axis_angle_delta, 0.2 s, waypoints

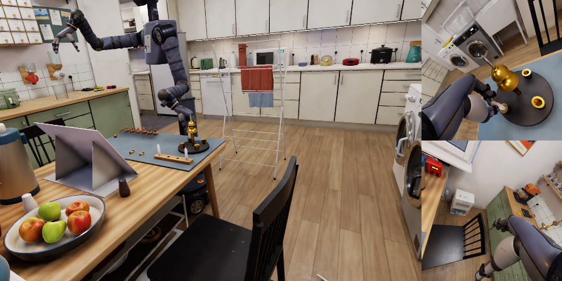R 608 -59 1314, 0 0 -100, 100 0 0, 96, tips 15 -12 123, 21 106 124, 4 106 125, -13 107 122, -28 104 102. L 153 569 857, -5 4 -100, 79 -61 -6, 3, tips 15 -36 124, 24 -55 126, 6 -54 125, -10 -42 56, -22 -42 51. Base. Camera 719 1753 1270, -48 -80 -35, -84 53 -7

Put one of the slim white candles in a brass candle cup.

left position: 0.0 0.0 -0.2; gripper: 0.0; thumb: 0.0 -1.0 -0.3; index: -0.2 0.7 -0.2; middle: -0.1 0.5 -0.2; ring: 0.0 0.0 0.1; little: 0.0 0.0 0.0
base: 0.0 0.0 0.0
